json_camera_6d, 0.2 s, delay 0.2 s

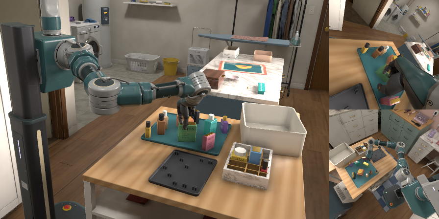R 73 55 1229, -1 92 40, -25 -39 89, 19, tips 15 23 124, 15 70 125, 6 44 74, -10 41 66, -21 39 60. Base. Camera 618, 4 -93 -37
{"arm": {"position": [0.073, 0.055, 1.229], "rotation": [-0.967, 0.094, -0.237, -0.255, -0.389, 0.885], "gripper": 0.019, "thumb": [0.015, 0.023, 0.124], "index": [0.015, 0.070, 0.125], "middle": [0.006, 0.044, 0.074], "ring": [-0.010, 0.041, 0.066], "little": [-0.021, 0.039, 0.060]}, "base": [0.000, 0.000, 0.000]}

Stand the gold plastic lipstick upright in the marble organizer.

{"arm": {"position": [-0.026, 0.029, 1.287], "rotation": [-0.694, 0.247, -0.676, -0.716, -0.325, 0.617], "gripper": 0.019, "thumb": [0.015, 0.023, 0.124], "index": [0.016, 0.070, 0.125], "middle": [0.006, 0.044, 0.074], "ring": [-0.010, 0.041, 0.066], "little": [-0.021, 0.039, 0.060]}, "base": [0.000, 0.000, 0.000]}
